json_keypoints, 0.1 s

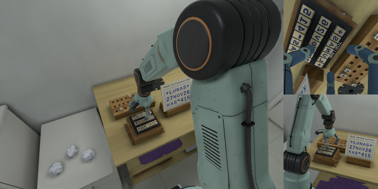R 440 -4 120, 8 0 -100, 100 1 8, 74, tips 0 -45 147, 39 22 147, -39 22 146. Base. Camera 46 177 705, 63 -28 -73, -41 -91 0
{"arm": {"points": [430.6, -4.6, 239.5, 393.2, -4.6, 116.1, 487.1, -4.0, 123.6], "thumb": [0.0, -45.0, 146.8], "index": [39.1, 22.3, 146.6], "middle": [-39.2, 22.5, 146.2]}, "base": [0.0, 0.0, 0.000]}

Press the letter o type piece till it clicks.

{"arm": {"points": [431.2, 5.7, 231.4, 394.5, 5.8, 107.8, 488.7, 6.4, 116.0], "thumb": [0.0, -44.7, 146.7], "index": [39.2, 22.3, 146.5], "middle": [-39.3, 22.6, 146.1]}, "base": [-0.2, 0.0, 0.000]}
